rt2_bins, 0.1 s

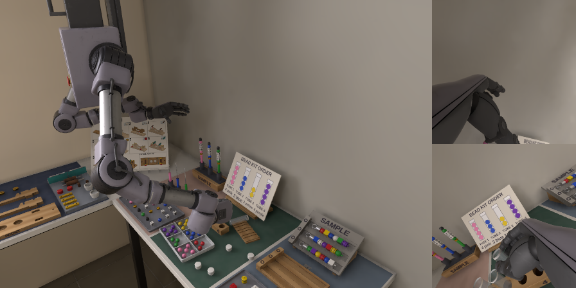R 327 -324 867, 15 90 -40, 97 -22 -12, 16, tips 14 30 124, 22 61 125, 5 61 125, -12 42 56, -28 40 51. L 344 107 1104, 40 -89 -22, -88 -30 -37, 96, tips 15 12 123, 26 -105 124, 5 -106 125, -16 -106 121, -40 -102 103. Base. Camera -98 -1221 1560, 39 82 -41, 90 -44 -3

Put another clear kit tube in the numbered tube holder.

0 128 128 126 128 128 128 253 128 128 128 128 128 128 128 128 128 128 128 128 128 128 128 128 128 128 128 128 128 0 128 128 128 128 128 128 128 128 128 128 128 128 128 128 128 128 128 128
